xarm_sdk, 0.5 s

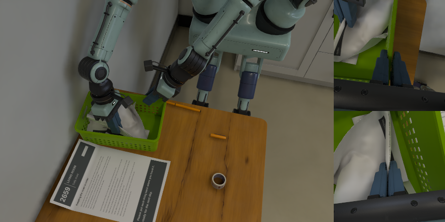R 487 -328 30, 16 23 -96, 98 -10 14, 6. L 377 -250 73, 9 -57 -82, -100 -5 -7, 11. Camera 978 -50 845, -59 -14 -80, -24 97 2
right.set_servo_cartesian([487.3, -327.8, 30.0, 171.5, -14.3, 86.5])
right.set_gripper_position(55)
left.set_servo_cartesian([377.3, -250.4, 72.7, -175.0, -34.7, -89.9])
left.set_gripper_position(97)

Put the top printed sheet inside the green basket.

right.set_servo_cartesian([499.9, -327.9, 29.8, 171.7, -13.9, 91.4])
right.set_gripper_position(62)
left.set_servo_cartesian([380.9, -248.6, 72.7, -175.3, -35.0, -93.0])
left.set_gripper_position(0)
